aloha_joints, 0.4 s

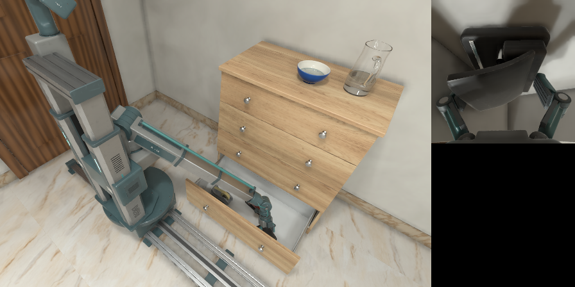R joints 65 60 202 202 -27 -49 64, 319 -760 36, -21 -35 -91, 91 -41 -5, 93. Torso joints 287. Base. Camera -395 -859 1436, 57 41 -71, 61 -79 4
[1.134, 1.050, 0.202, 0.202, -0.464, -0.856, 1.119, 0.97, 0.287, 0.000, 0.000, 0.000]

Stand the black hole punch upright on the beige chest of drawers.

[1.127, 1.080, 0.196, 0.196, -0.454, -0.885, 1.109, 0.87, 0.287, 0.000, 0.000, 0.000]
